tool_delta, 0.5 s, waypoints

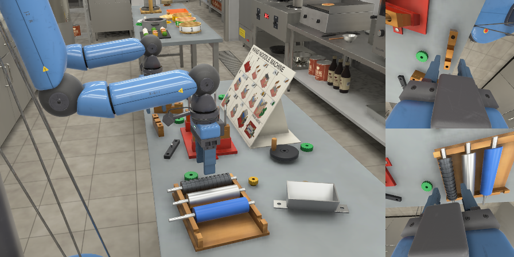R 15 503 863, 0 100 0, 28 0 -96, 52. L -150 515 1282, 0 100 0, -96 0 -27, 45. Base. Camera 600, -2 42 91, 100 4 0

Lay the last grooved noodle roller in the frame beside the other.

R500499553 L500499549 B500500500
